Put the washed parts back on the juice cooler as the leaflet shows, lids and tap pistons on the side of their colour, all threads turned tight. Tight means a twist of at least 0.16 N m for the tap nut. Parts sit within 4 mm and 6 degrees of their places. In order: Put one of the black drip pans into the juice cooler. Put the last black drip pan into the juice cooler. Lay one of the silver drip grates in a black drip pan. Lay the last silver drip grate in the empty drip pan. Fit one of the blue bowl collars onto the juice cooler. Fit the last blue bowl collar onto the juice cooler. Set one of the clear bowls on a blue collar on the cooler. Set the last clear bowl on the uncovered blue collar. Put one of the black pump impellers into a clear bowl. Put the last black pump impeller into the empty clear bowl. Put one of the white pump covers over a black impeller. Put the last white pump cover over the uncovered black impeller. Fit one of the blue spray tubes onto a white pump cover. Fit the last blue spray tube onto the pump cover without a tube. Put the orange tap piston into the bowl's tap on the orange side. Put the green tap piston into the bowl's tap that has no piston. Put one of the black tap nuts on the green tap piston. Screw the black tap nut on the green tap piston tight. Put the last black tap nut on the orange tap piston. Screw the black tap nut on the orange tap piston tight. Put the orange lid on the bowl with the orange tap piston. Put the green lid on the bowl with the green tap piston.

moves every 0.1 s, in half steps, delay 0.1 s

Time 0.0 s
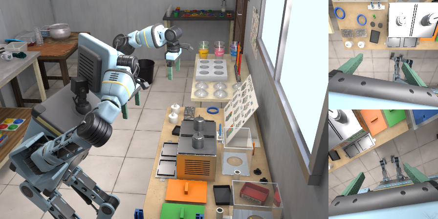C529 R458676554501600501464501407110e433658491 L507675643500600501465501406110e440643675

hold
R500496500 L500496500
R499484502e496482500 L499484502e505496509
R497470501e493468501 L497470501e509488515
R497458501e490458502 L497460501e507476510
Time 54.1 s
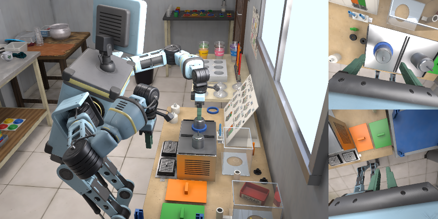C529 R479686504501600499486499401017e432658450 L538717613500600500487500401096e507661684

hold
hold
hold
B507497500
B521492500
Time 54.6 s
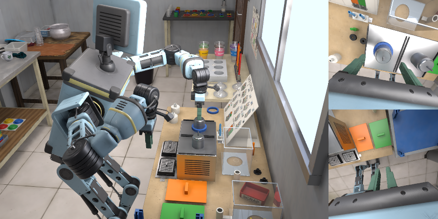C529 R479686504501600499486499401017e432658450 L538717613500600500487500401096e507661683

B535487501
B545483501
B551480501
B553479501
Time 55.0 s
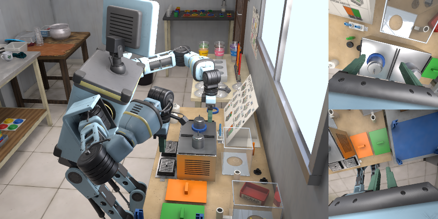C529 R495686496501600499487499401017e444658444 L554717605500600500488500401096e519661677

B550481501
B542484501
B531488501
B517494500
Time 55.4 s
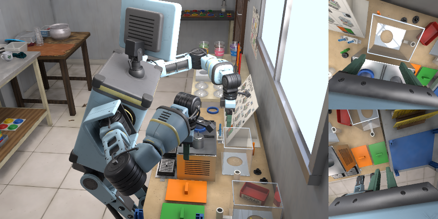C529 R516686485501600499487500401017e465658432 L574718595500600500488500401096e540661666

hold
hold
hold
hold
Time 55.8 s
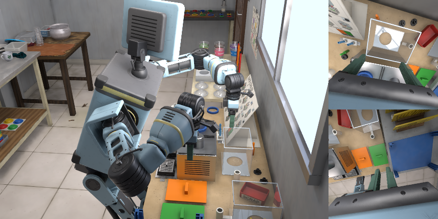C529 R517686485501600499487499401017e470658430 L575717594500600500488500401096e544661664

hold
hold
hold
L498508525500498500500
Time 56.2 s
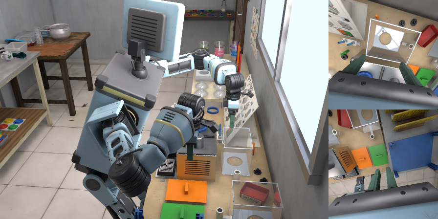C529 R517686485501600499487499401017e469658430 L576717594500600500488500401096e544661664

L498518554500494500500
L500526579500490500500
L498530593500490500500
L498532600500490500500e458512575
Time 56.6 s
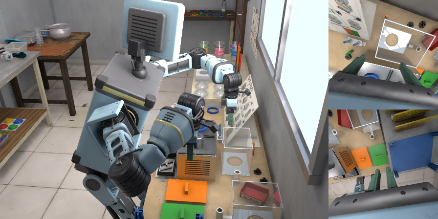C529 R517686485501600499487500401017e469658430 L575722607500600499493500400096e540664673

L498532600500488500500
L498530598500488500500
L498532598500490500500
L498532598500490500500
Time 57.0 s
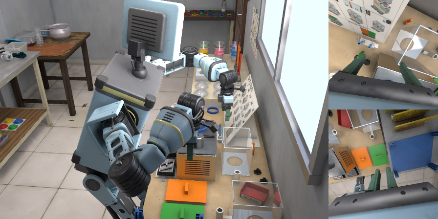C529 R517686485501600499487500401017e470658430 L575729629501600499502499400096e530667689

L498534600502488501500e450510550
L498536598502488501500e449508545
L499538596500490500500e452510540
L498540598500490500500
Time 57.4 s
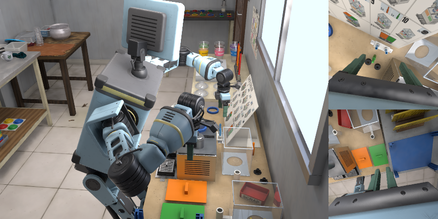C529 R517686485501600499487500401017e469658430 L574738653500600499511499401096e516671702

L499538596500488500500
L497540595500488500500
L499540596501490498500
L499540596503490499500
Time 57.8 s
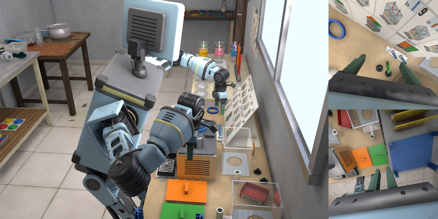C529 R517686485501600499487500401017e469658430 L573745672500600499519499402096e509673707

L499540596502488501500
L499540596500488500500
L497540597500490500500
L497540595500490500500e489502504
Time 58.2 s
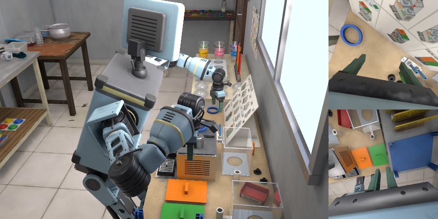C529 R517686485501600499487500401017e469658430 L573754693500600499527499404096e502676711

L499540596501488498500
L499538596501488498500
L496540592502490501500
L498532578502492501500
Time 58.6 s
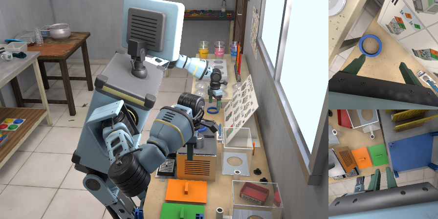C529 R517686485501600499487499401017e469658430 L572764717500600499536499407096e502678710

L500524559500494500500
L501512531501496498500
L500504509
hold
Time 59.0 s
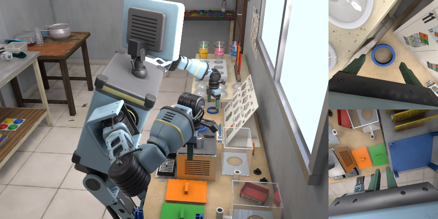C529 R517686485501600499487499401017e469658430 L572768725501600500538499408096e504680709

hold
L501524498
L501546498
L501546498
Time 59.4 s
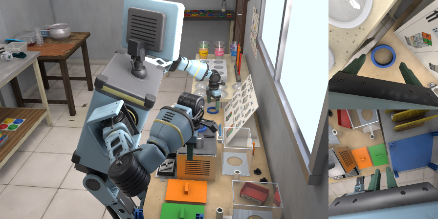C529 R517686485501600499487499401017e469658430 L572771725501600500538500408096e505681709

L500534500
L500522500
L500512500e511502496
hold
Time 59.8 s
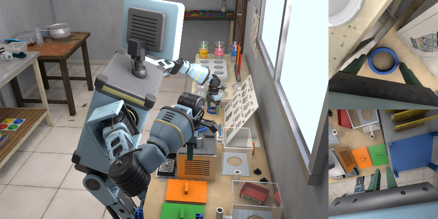C529 R517686485501600499487499401017e469658430 L572778725501600500538500408096e507685707

L500500500
hold
L500500500499500502460
L500500500499500502460
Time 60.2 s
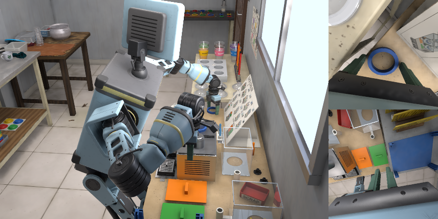C529 R517686485501600499487499401017e470658430 L572778725501600500538500408094e508685706

L500500500500500500460
L499500502500500500490
L500496500500500500490
L499474497500500500490
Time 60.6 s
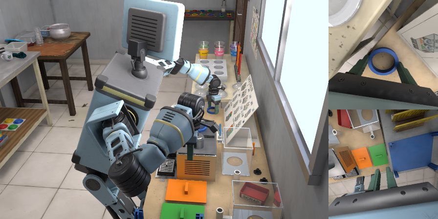C529 R517686485501600499487499401017e470658430 L572778725500600500538500408078e508685706

L498450490
L491438465
L484438438
L478440420
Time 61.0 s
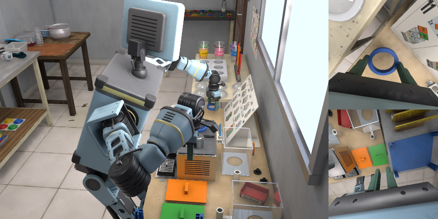C529 R517686485501600499487499401017e470658430 L571767720500600500538500408078e503680710

L478442412
L476444411
L476444411
L475446408
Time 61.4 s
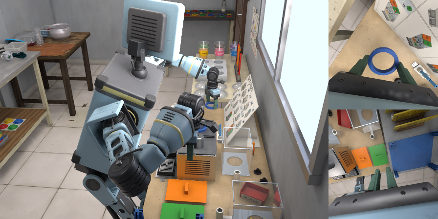C529 R517686485501600499487499401017e470658430 L566755700501600500538500408078e495675714

L477446409
L477444409
L476444411
L476444411e518486495
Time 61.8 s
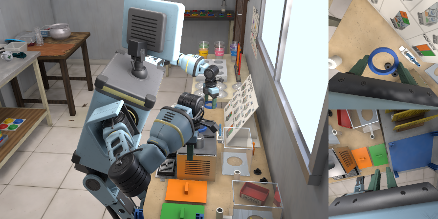C529 R517686485501600499487499401017e470658430 L561742680501600500539500408078e493673715

L477446409e526484490
L477444409
L476446411
L476446411
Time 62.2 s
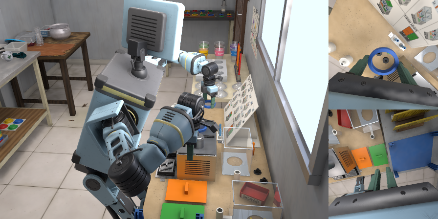C529 R517686485501600499487499401017e469658430 L555730660501600500539500408078e498671713

L476444411
L476444411e557474466
L477448409e558468462
L477456404
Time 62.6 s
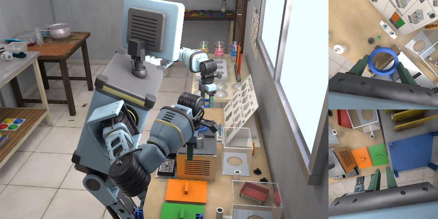C529 R517686485501600499487499401017e470658430 L550718641500600500539500408078e508667707

L474468401
L472476400
L473476398e568468425
L474476396
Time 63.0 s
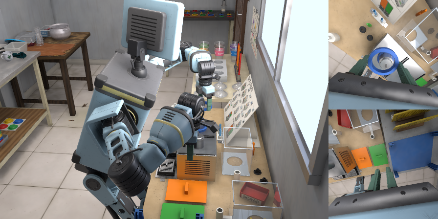C529 R517686485501600499487499401017e469658430 L544710619500600500538500408078e524661695

L474474396
L474474396
L473480398
L475494399
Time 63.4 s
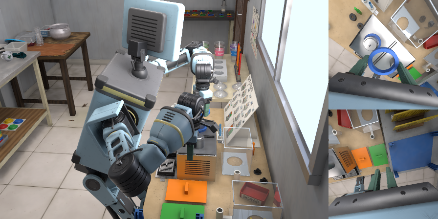C529 R517686485501600499487499401017e470658430 L539705596500600500539500408078e537654675

L475512404e533490401
L478538420e525504415
L486558443e519522438
L493566471e513532466
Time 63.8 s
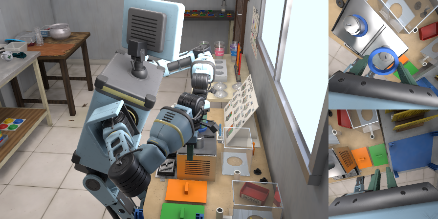C529 R517686484501600499487499401017e470658430 L534710577500600500539500408078e545652654

L497562492
L499536502
hold
hold
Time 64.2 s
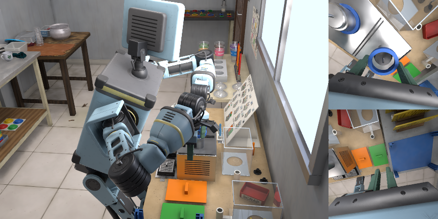C529 R517686485501600499487499401017e470658430 L533720574500600500538499408078e547659650

hold
L502516501
L502532501
L502534501
L501528498
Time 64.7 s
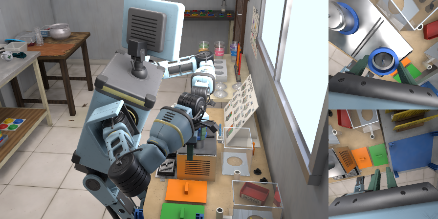C529 R517686485501600499487499401017e469658430 L533724575500600500538500408078e547661650

L498538499
L500548500
L500546500
L500536500
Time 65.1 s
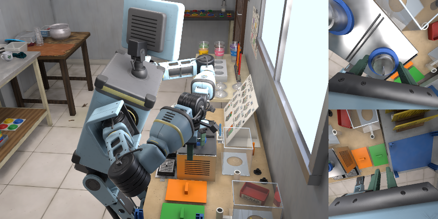C529 R517686485501600499487499401017e469658430 L533732574500600500538500408078e548666649

L500524500
L500512500
L500506500
hold
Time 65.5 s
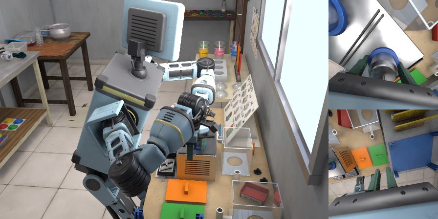C529 R517686485501600499487499401017e469658430 L533738574500600500538500408078e548670649

hold
L500500500500500500514
hold
hold
hold
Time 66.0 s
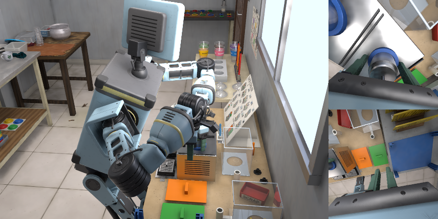C529 R517686485501600499487499401017e470658430 L533738574500600500538500408092e548670649

R507508505500494500500 L500486500e500484500
R522524514500484500500 L500460500
R538540523500472500507 L500436500
R550554531500460500500 L501418503
